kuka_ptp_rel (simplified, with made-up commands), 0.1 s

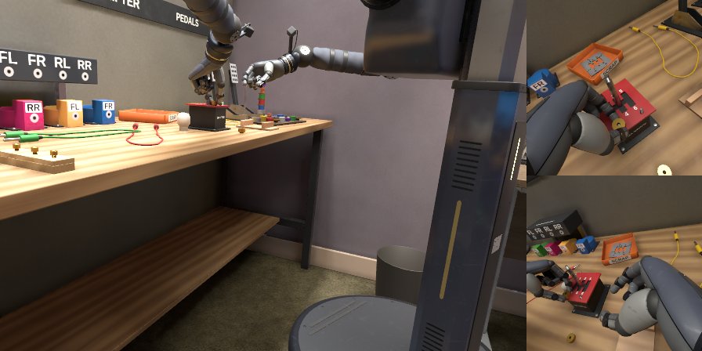R joints 64 33 -72 89 98 -35 32, 563 41 894, -33 75 -58, 91 41 1, 17, tips 15 24 125, 15 69 126, 6 43 74, -10 41 66, -21 39 59. L joints 91 64 -110 121 41 -49 97, 523 210 838, 7 -33 -94, -98 -19 -1, 4, tips 20 -34 124, 16 -61 125, 7 -45 63, -10 -43 56, -22 -41 51. Torso joints 609. Base. Camera -369 846 882, 71 -67 -22, -67 -74 7

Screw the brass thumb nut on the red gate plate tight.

R: PTP_REL {A1 2.12, A2 -0.41, A3 -2.54, A4 1.68, A5 -4.57, A6 0.03, A7 4.53}
R: GRIP(17.6)
L: PTP_REL {A1 0.00, A2 0.07, A3 -0.01, A4 0.03, A5 -0.02, A6 0.03, A7 -0.01}
L: GRIP(0.0)
L: SET_thumb({thumb_x -1.0, thumb_y 20.0, thumb_z 10.0})
L: SET_index({index_x -4.0, index_y -20.1, index_z 12.0})
